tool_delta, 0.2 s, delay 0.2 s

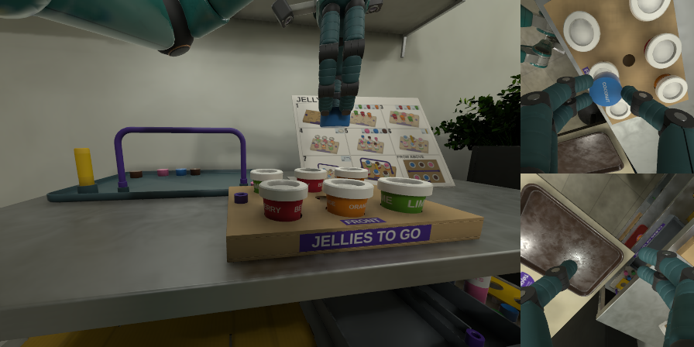R 373 -119 2, 0 100 0, -74 0 68, 67, tips 0 -43 145, 12 42 146, -12 42 147. L 96 -49 251, -1 100 0, 32 0 95, 30, tips 0 24 145, 12 -23 147, -12 -24 147. Base. Head 43 9. Camera 122, 0 16 99, 100 0 0

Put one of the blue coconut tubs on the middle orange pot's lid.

R500500500500500500501t500500500i500500500m500501500 L480495543500499506485t500493498i500505499m500506499
